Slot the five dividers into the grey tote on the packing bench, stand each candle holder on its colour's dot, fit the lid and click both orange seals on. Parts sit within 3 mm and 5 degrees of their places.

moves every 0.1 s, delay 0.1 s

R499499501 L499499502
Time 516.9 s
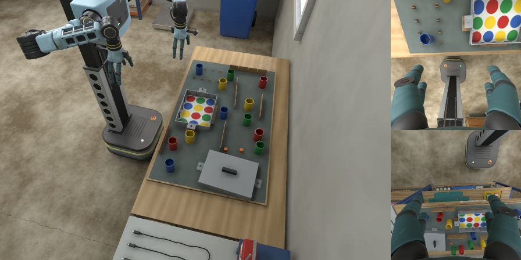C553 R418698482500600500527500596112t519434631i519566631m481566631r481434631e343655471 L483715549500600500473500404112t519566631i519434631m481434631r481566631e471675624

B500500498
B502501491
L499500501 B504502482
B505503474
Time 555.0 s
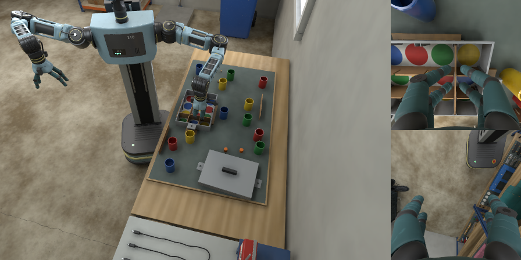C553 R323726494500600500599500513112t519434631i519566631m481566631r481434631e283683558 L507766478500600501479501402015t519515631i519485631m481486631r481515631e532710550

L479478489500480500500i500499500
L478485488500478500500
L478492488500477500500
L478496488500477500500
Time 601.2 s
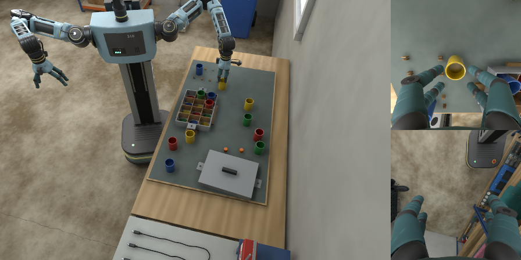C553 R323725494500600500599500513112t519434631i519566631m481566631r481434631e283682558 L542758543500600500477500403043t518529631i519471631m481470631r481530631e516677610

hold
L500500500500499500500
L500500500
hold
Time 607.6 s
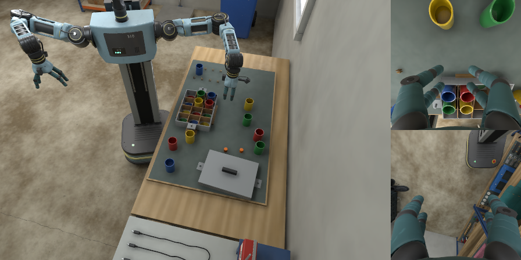C553 R323726494500600500599500513112t519434631i519566631m481566631r481434631e283682559 L550752502499600500477500403043t518530631i519470631m481470631r481529631e534695577

L563507502
L558511502
L544515502
L528516502
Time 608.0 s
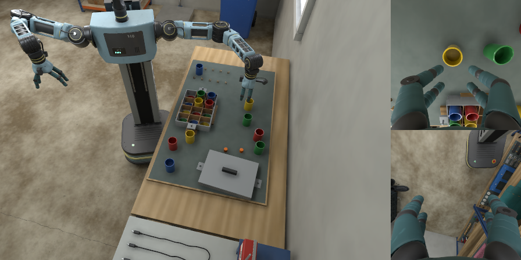C553 R323725494500600500599500513112t519434631i519566631m481566631r481434631e283682559 L572755502498600500477499403043t518530631i519470631m481470631r481529631e535702570

L513511502
L504505501
hold
hold
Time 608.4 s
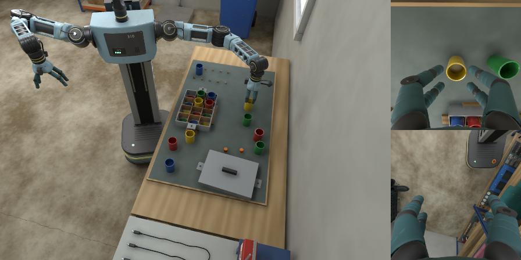C553 R323725494500600500599500513112t519434631i519566631m481566631r481434631e283682559 L577758502499600500477500403043t518530631i519470631m481470631r481529631e535706566

hold
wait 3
L499499500
hold
hold
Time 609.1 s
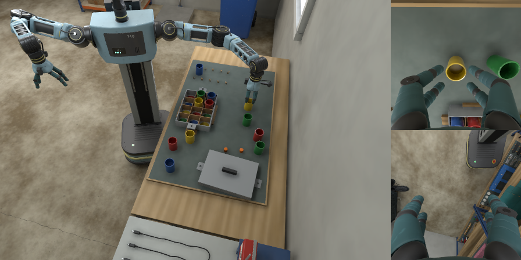C553 R323725494500600500599500513112t519434631i519566631m481566631r481434631e283682559 L577758502500600500477500403043t518530631i519470631m481470631r481529631e535706566

hold
L499511501
L499522501500499500500t500495500i500505500m500505500r500495500
L499522501
L499514501t500495500i500505500r500495500
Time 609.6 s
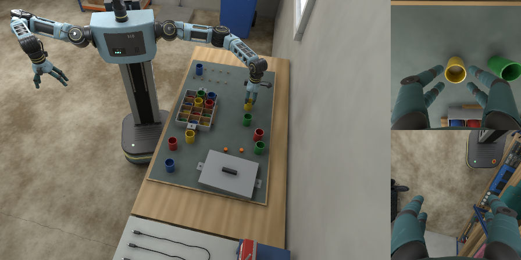C553 R323726494500600500599500513112t519434631i519566631m481566631r481434631e283682559 L577762502500600500477500403042t518529631i519471631m481471631r481529631e535707566

L499506501t500495500i500505500m500505500r500495500
Lt500495500i500505500m500505500r500495500
Lt500498500i500505500m500505500r500495500
Lt500501500i500501500m500499500r500494500
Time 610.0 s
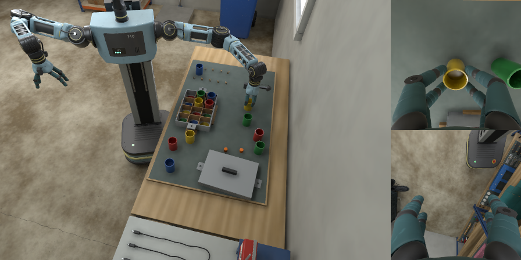C553 R323725494500600500599500513112t519434631i519566631m481566631r481434631e283682559 L577766502500600500478500403030t518523631i519477631m481476631r481522631e535707566

Lt500497499i500505499m500504499r500496499
Lt500492498i500511497m500511497r500490497
Lt500491497i500513496m500514496r500489496
L499497501t500492498
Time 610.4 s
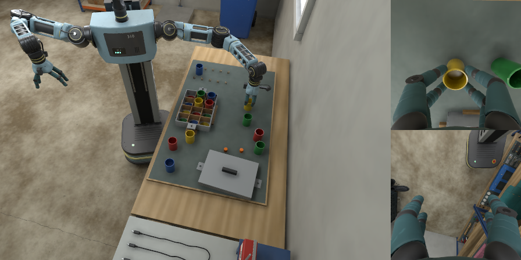C553 R323726494500600500599500513112t519434631i519566631m481566631r481434631e283682559 L577766502500600500478500403029t518522631i519478631m481477631r481521631e535707566

L498488501m500511497
L494477499r500489496
L484464492i500512496m500512496
L471457486t500492498i500513496m500513496r500488496
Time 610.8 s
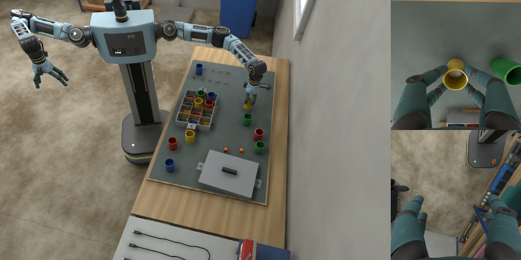C553 R324725494500600500599500513112t519434631i519566631m481566631r481434631e283682559 L576763502500600500478500403027t519521631i519478631m481478631r481520631e535706566

L458460479t500491497i500515495m500515495r500486495
L450469474t500490497i500517494m500516495r500484494
L444480471
L441488469e498508482
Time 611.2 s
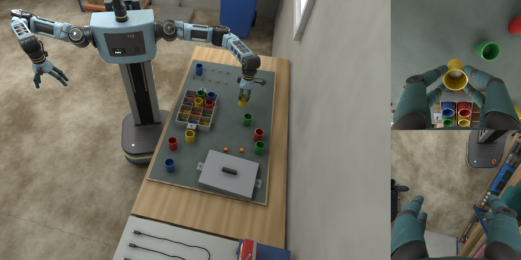C553 R323725494500600500599500513112t519434631i519566631m481566631r481434631e283682559 L564749495500600500478500403026t519520630i519479631m481478631r481520631e535705565

L440494469
L440497468
L440499469
L440499469
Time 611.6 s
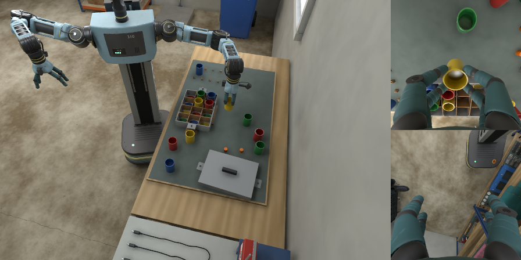C553 R323725494500600500599500513112t519434631i519566631m481566631r481434631e283682559 L543747484500600500478500403025t519520630i519479631m481478631r481520631e534709558

L441499469
L444499471e487508465
L455499477e489503472
L467499484e492499480
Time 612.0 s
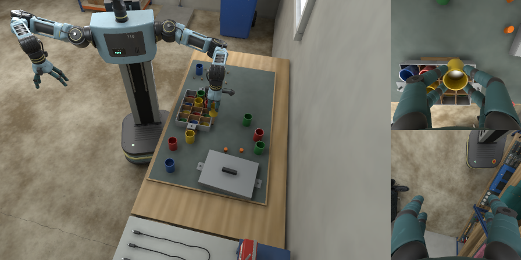C553 R323726494500600500599500513112t519434631i519566631m481566631r481434631e283682559 L520747472500600500478501403025t519520630i519479631m481478631r481520631e529714544

L482499492e496498490
L492499497
hold
hold
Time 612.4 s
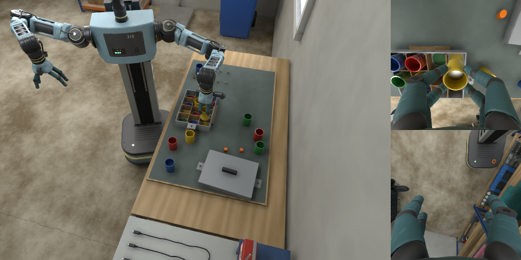C553 R323726494500600500599500513112t519434631i519566631m481566631r481434631e283682559 L514747469500600500478500403025t519520630i519479631m481478631r481520631e528713541

hold
hold
hold
L500499502
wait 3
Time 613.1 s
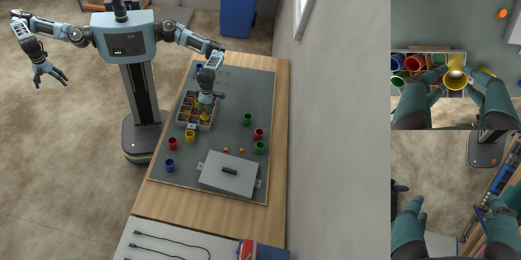C553 R323726494500600500599500513112t519434631i519566631m481566631r481434631e283682559 L514747469500600500478500403025t519520630i519479631m481478631r481520631e528713541

L501509501
L501520502
L501532502
L500537502
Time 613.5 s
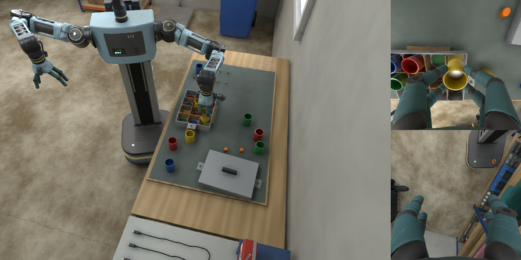C553 R323726494500600500599500513112t519434631i519566631m481566631r481434631e283682559 L514753469500600500478500403025t519520630i519479631m481478631r481520631e528715543

L500535501
L500528501i501516494m501516494r501484494
L500518501i501516494m501516494r501484494
L500511501t499493498i501513496m501512496r501488496
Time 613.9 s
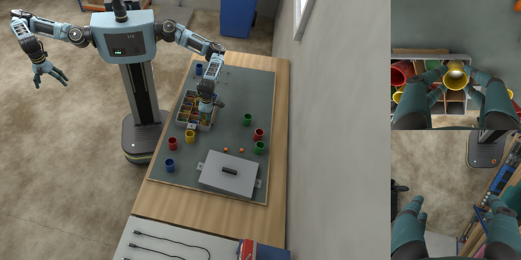C553 R323726494500600500599500513112t519434631i519566631m481566631r481434631e283682559 L514763469500600500478500403025t519520630i519479631m481479631r481520631e528717544

Lt500498499i500504499m500504499r500496499
L500500501t500501500i500499500m500499500r500501500
Lt500503500i500497500m500497500r500503500
Lt500505500i500495500m500495500r500505500
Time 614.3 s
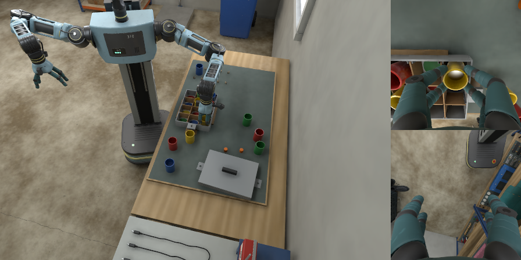C553 R323726494500600500599500513112t519434631i519566631m481566631r481434631e283682559 L514765469500600500478500403029t519522630i519477631m481477631r481522631e528718544

Lt500504500
hold
Lm500499500r500503500
L500498501t500501500i500499500
L500489502
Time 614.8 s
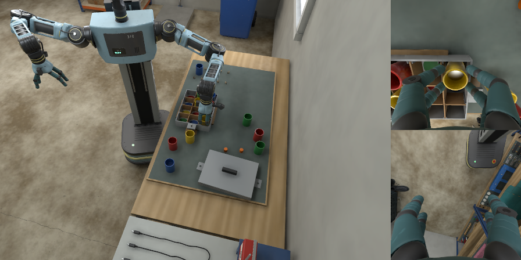C553 R323726494500600500599500513112t519434631i519566631m481566631r481434631e283682559 L514765469500600500478500403037t519526631i519473631m481473631r481526631e528718544

L503480504
L515474514500499499500
L530475527500497500500t499503500i500497500m500497500r500503500
L541481537500496500500
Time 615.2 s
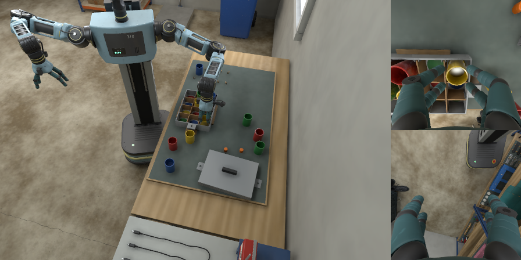C553 R323726494500600500599500513112t519434631i519566631m481566631r481434631e283682559 L517758471500600500478500402038t519527631i519473631m481473631r481528631e530714548

L547489542500495500500r500502500
L549495543500495500500
L549498543500495500500
L549499543500495500500
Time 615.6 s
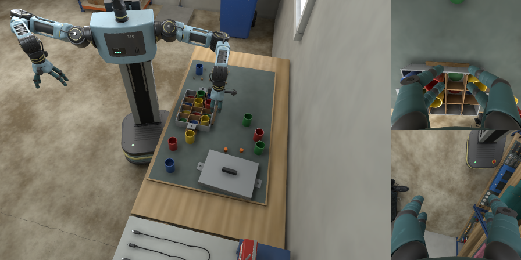C553 R323725494500600500599500513112t519434631i519566631m481566631r481434631e283682559 L534755486500600499484499401043t518529630i519470631m481470631r481530631e535706564

L548499543501495500500
L549499544501495500500
L549499543500495500500
L549499544500494499500
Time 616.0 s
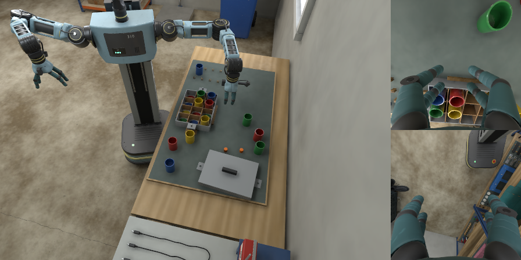C553 R323726494500600500599500513112t519434631i519566631m481566631r481434631e283682559 L549754498500600500489500401043t518530630i519470631m481470631r481530631e535699574

L549498543500494499500
L549499544501495499500
L549499543500495500500
L548499543500495499500e498496509
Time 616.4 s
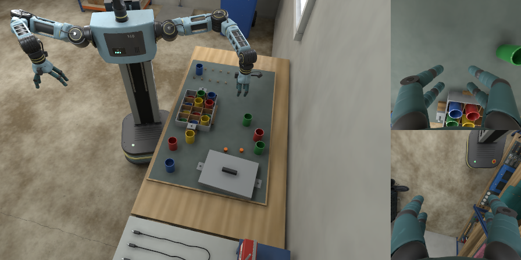C553 R323726494500600500599500513112t519434631i519566631m481566631r481434631e283682558 L567754513500600500496500400043t518530630i519470631m481470631r481530631e533692582

L548499544500495499500
L548499544501495499500
L548500543501495499500
L547503541501495499500
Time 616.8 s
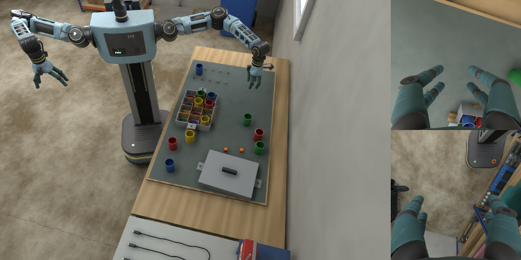C553 R323725494500600500599500513112t519434631i519566631m481566631r481434631e283682558 L587754530500600499503499400043t518530630i519470631m481470631r481530631e533692584

L544506539500495499500
L534509530500496499500
L522511521
L511508511501499499500
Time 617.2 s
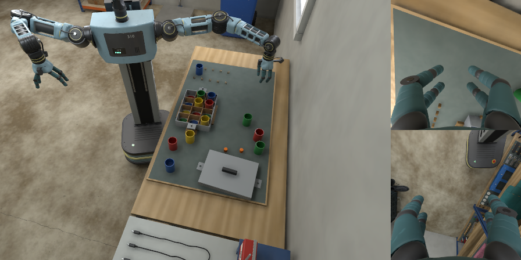C553 R323725494500600500599500513112t519434631i519566631m481566631r481434631e283682558 L600756541500600499508499400043t518530630i519470631m481470631r481530631e534695580

hold
hold
hold
hold
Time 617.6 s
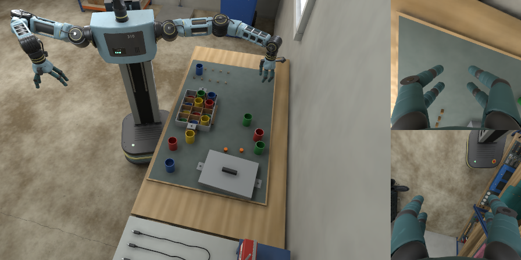C553 R323725494500600500599500513112t519434631i519566631m481566631r481434631e283682558 L603758544500600500509500400043t518530630i519470631m481470631r481530631e534697577

hold
L499499500
L499499499
hold
hold
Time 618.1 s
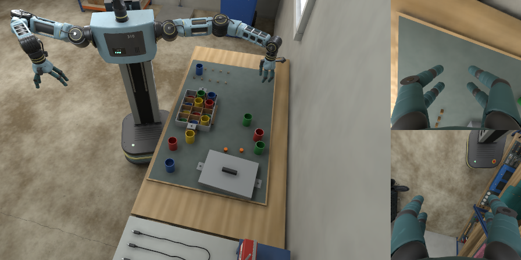C553 R323725494500600500599500513112t519434631i519566631m481566631r481434631e283682558 L603758544500600500509500400043t518530630i519470631m481470631r481530631e534697577

hold
B501500499
B507500494
B517500485
B530500475
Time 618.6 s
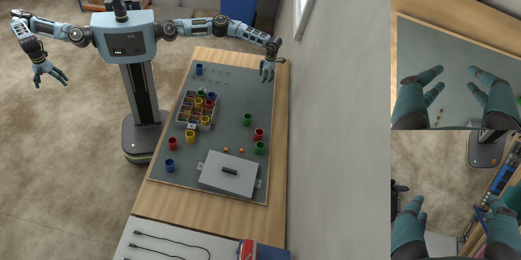C553 R323725495500600500599500512112t519434631i519566631m481566631r481434631e283682558 L603758542500600500508500400043t518530630i519470631m481470631r481530631e535697575

B541500467
B550500460
B555499455
B558499452
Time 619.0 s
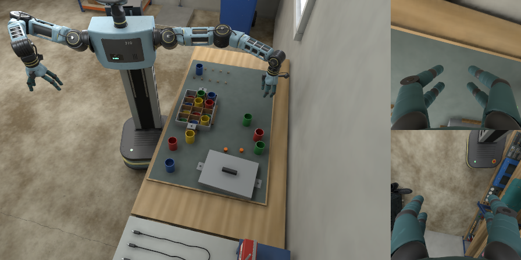C553 R317725486500600500600500503112t519434631i519566631m481566631r481434631e284682553 L601758507500600500499500400043t518530630i519470631m481470631r481530631e535697547

B557499453
B553499455
B547499461
B539499468
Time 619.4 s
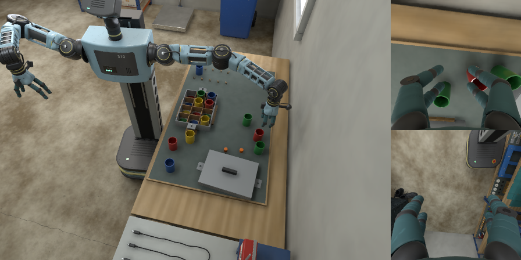C553 R307726474500600500599500489112t519434631i519566631m481566631r481434631e283682547 L590758455500600500485500401043t518530630i519470631m481470631r481530631e532697505

B528499477
B516500486
hold
hold
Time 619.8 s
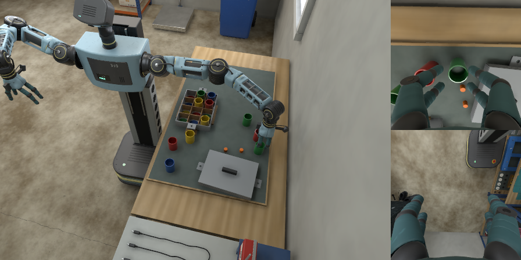C553 R300726469500600500598500482112t519434631i519566631m481566631r481434631e283681544 L582758429501600500477500403043t518530630i519470631m481470631r481530631e527697483

hold
hold
hold
hold
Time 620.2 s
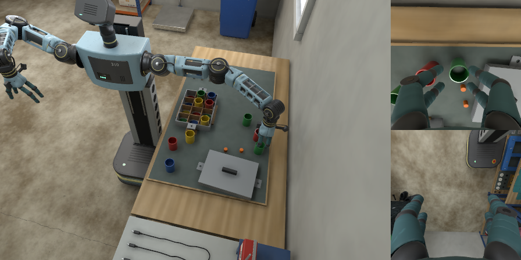C553 R301725470500600500598500481112t519434631i519566631m481566631r481434631e282682543 L582758430500600500477500403043t518530630i519470631m481470631r481530631e527697483

hold
hold
L498511501
L496522499t500496500i500505500m500505500r500495500
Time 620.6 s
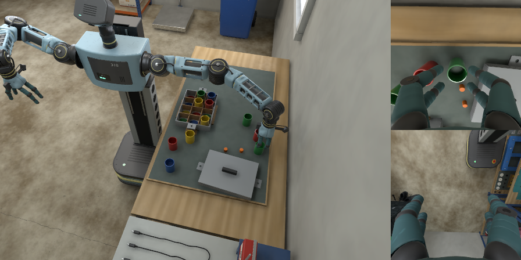C553 R301725470500600500598500481112t519434631i519566631m481566631r481434631e282682543 L582758430500600500477500403043t518530630i519470631m481470631r481530631e527697483

L496522498
L497514499i500505500r500495500
Lt500496500i500505500m500504500r500495500
Li500505500m500504500r500495500
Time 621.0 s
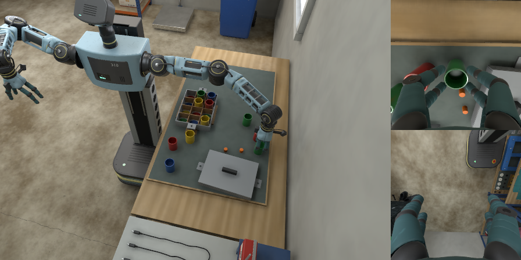C553 R301725470500600500598500481112t519434631i519566631m481566631r481434631e282682543 L581765429500600500478500403035t518526631i519475631m481474631r481525631e527699482

Lt500496500i500505500m500504500r500495500
Lt500496501i500501500m500504500r500500499
Lm500499500
Lt500498499i500507498m500505499r500492498
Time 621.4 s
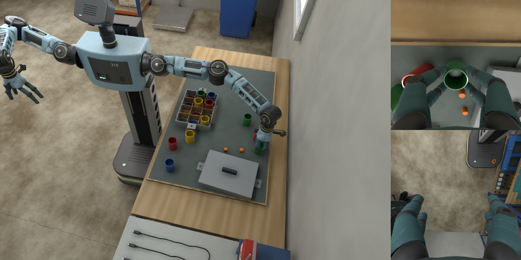C553 R301725470500600500598500481112t519434631i519566631m481566631r481434631e282682543 L581765429500600500477500403029t518522631i519477631m481477631r481523631e527698482

Lt500494497i500514495m500512496r500485496
L500500501t500491496i500519493m500518494r500481494
Li500517494
L498494501
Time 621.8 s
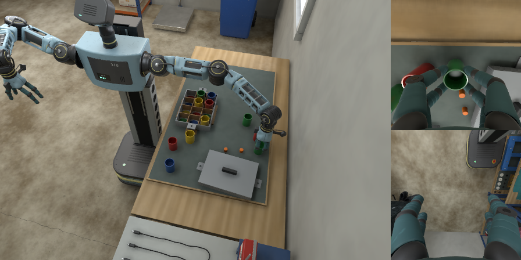C553 R301725470500600500598500481112t519434631i519566631m481566631r481434631e282682543 L581766429500600500478500403025t518520630i519479630m481478630r481521631e527699482

L497484501500501500500m500515495
L489471501
L477459502500502500500
L462457503500504500500
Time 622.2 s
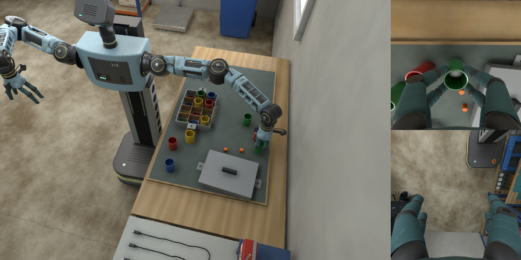C553 R301725470500600500598500481112t519434631i519566631m481566631r481434631e282682543 L580761429500600500477500403025t519520630i519479630m481479630r481521631e527696484

L449463504500505500500
L440474505500506501500
L435484505500506501500e494478533
L434490504500506501500
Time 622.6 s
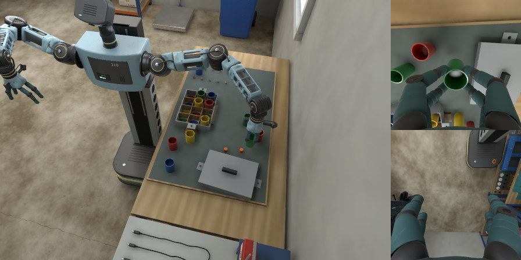C553 R301725470500600500598500481112t519434631i519566631m481566631r481434631e282682543 L564749430501600500472500404025t519520630i519479630m481479630r481521631e527685496

L433495504500506501500
L433498504500506502500
L433499504500506502500
L433499504500506502500
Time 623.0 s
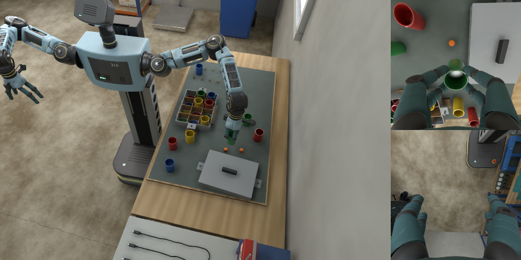C553 R301725470500600500598500481112t519434631i519566631m481566631r481434631e282682543 L539747431502600500464500407025t519520630i519479630m481479630r481521631e524678506

L433499503500506501500
L433500504500506501500e500500501
L433499504500507501500e502503496
L434499504500507501500e504507492
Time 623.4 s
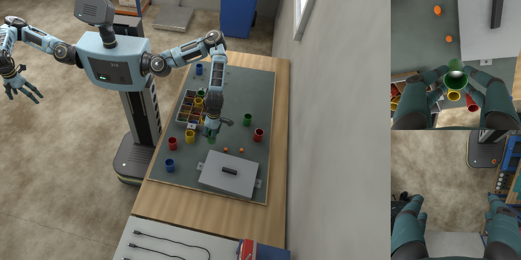C553 R301725470500600500598500481112t519434631i519566631m481566631r481434631e282682543 L518747432502600500458500409025t519520630i519479630m481479630r481521631e523677507

L434500503500507501500e505508485
L434500503500506501500
L435500503500506502500
L443500503500505502500
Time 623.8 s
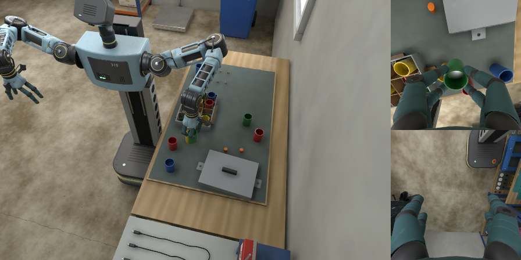C553 R301726470500600500598500481112t519434631i519566631m481566631r481434631e282682543 L492746434502600500450500413025t519520630i519479630m481479630r481521631e525681500

L456500503500504502500
L472499502500503501500
L486499502
hold
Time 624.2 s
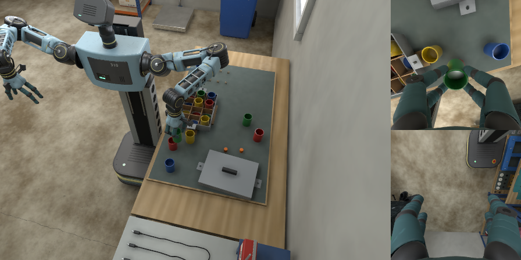C553 R300726470500600500598500481112t519434631i519566631m481566631r481434631e282682543 L478746434501600499446500416025t519520630i519479630m481479630r481521631e527685493

L499499501500500501500
hold
hold
B499498504
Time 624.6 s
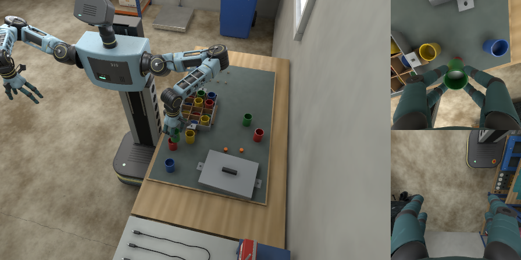C553 R301726470500600500598500481112t519434631i519566631m481566631r481434631e282682543 L477746435500600500446500416025t519520630i519479630m481479630r481521631e527685493

B496493516
B492487534
B489480549
L498498503 B487475560
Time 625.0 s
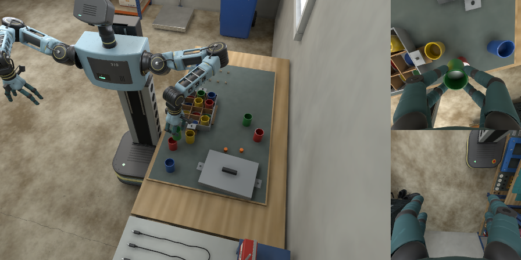C553 R301725466500600500599500486112t519434631i519566631m481566631r481434631e279682539 L480747440500600500450500413025t519520630i519479630m481479630r481521631e526685501

B486473565
B486473565
B487476558
B490481547
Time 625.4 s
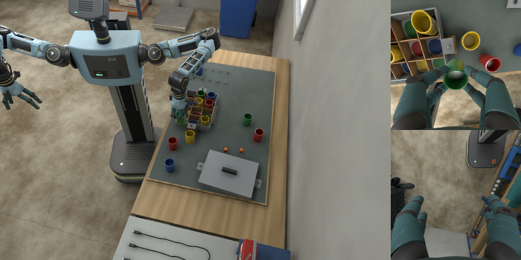C553 R303726456500600500600500505112t519434631i519566631m481566631r481434631e269682523 L484746463500600500467500406025t519520630i519479630m481479630r481521631e518685531

Li501515495r501484495 B493487532
B497494515
hold
hold
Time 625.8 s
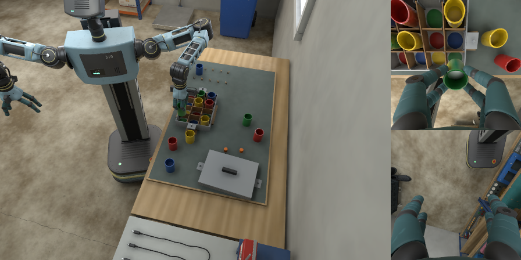C553 R305726450500600500599500515112t519434631i519566631m481566631r481434631e264682513 L484746476500600499477500403025t519520630i519479630m481479630r481521631e511685547

hold
hold
hold
L499508503
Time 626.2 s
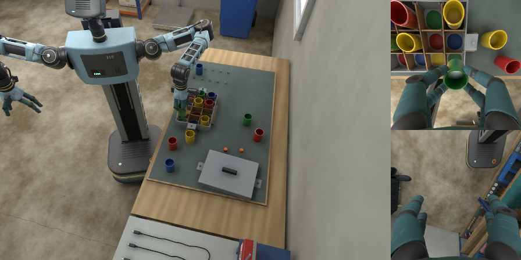C553 R306726450500600500599500515112t519434631i519566631m481566631r481434631e265682513 L485747475500600500477500403025t519520630i519479630m481479630r481521631e512686547

L500519504
L501531504
L501534503
L500525502
